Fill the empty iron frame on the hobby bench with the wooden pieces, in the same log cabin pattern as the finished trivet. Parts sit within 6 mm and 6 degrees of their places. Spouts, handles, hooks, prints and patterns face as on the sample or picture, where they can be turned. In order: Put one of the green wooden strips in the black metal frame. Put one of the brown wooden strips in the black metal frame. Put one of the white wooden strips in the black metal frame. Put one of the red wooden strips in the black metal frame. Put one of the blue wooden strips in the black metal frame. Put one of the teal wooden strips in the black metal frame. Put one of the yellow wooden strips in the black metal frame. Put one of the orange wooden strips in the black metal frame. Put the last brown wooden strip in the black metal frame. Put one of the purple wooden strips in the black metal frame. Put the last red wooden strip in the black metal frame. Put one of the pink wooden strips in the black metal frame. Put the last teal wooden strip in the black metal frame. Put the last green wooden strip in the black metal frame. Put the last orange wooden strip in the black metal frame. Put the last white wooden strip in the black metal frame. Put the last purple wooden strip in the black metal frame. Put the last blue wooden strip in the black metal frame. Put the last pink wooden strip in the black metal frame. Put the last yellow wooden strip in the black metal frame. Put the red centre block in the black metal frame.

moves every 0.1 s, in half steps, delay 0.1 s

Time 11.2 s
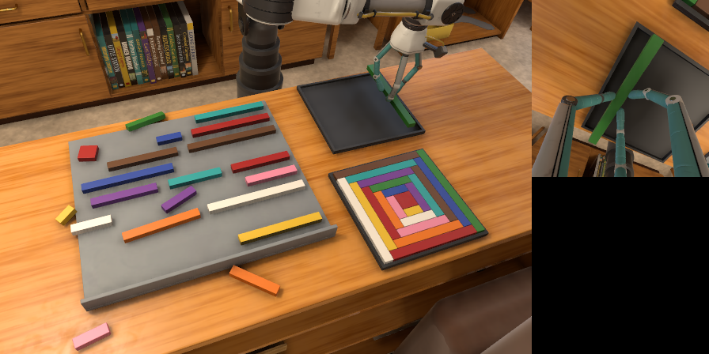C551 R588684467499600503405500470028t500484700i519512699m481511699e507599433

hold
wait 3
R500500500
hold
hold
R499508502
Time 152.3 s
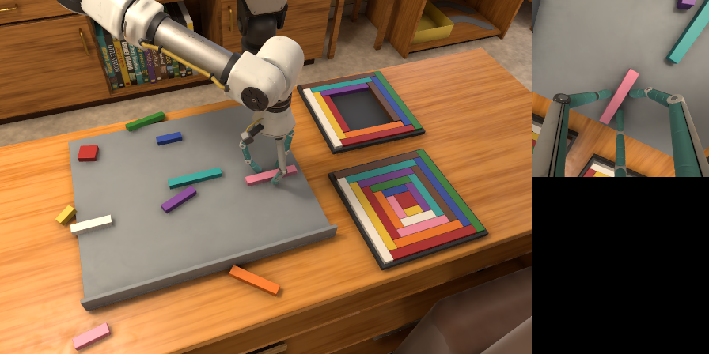C551 R510689401500600500467500594040t500474700i523513699m477513700e428593428

hold
hold
hold
Rt500503501i497498500m504498500
hold
Rt500504501
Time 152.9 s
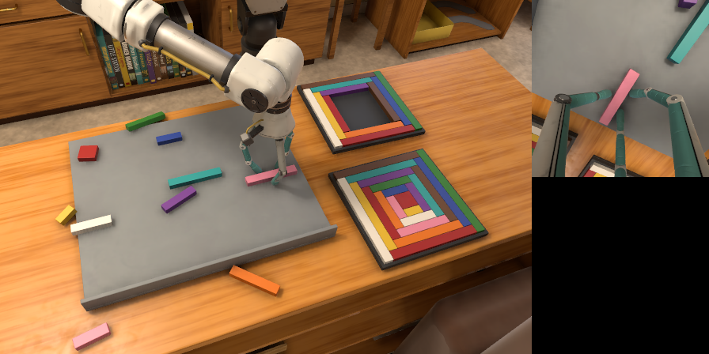C551 R510689401500600500467500594034t500476701i520512699m480512700e428593428

Rt500505500
Rt500506499
Rt500506499
Rt500506499
Rt500506499i499499500m499499499
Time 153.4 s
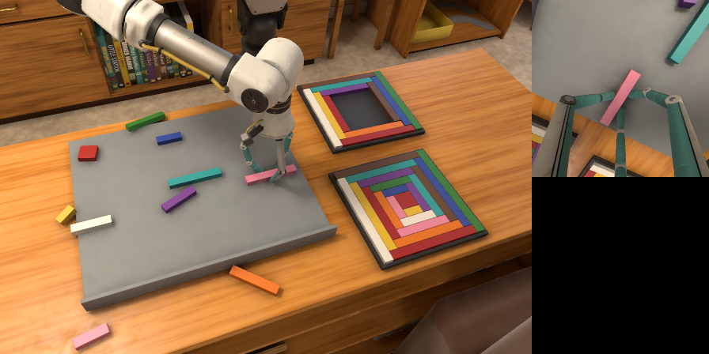C551 R510689401500600500467500594029t500483700i520512700m481513700e428593428

Rt500506499i499497500m499497499
Rt500507499i499496500m499496499
Ri499494500m499494499
Rt500508498i499493499m500493499
Rt500509497i499492498
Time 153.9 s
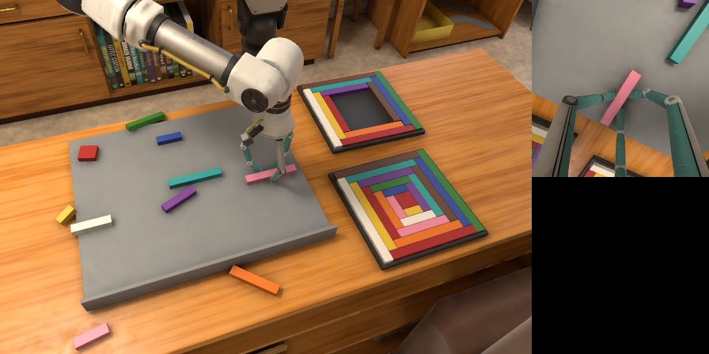C551 R510689401500600500467500594029t500483701i519512700m480511699e428593428

hold
R505484504
R509458509
R530440525
R561438550
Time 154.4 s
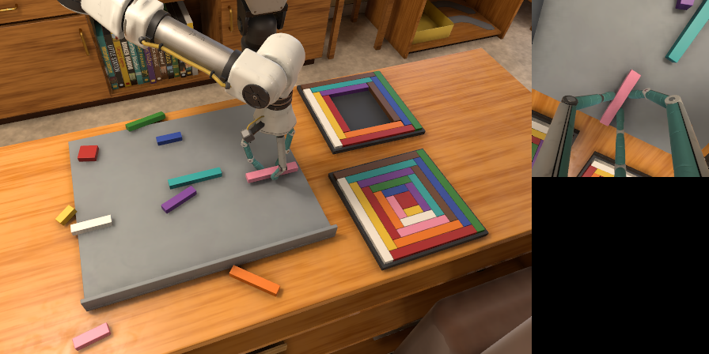C551 R511684402500600500467500594028t500483701i519511699m480511699e428591428

R590454572501502498500
R609468583
R615482590502502496500e587480483
R616490593
R614496592502502496500
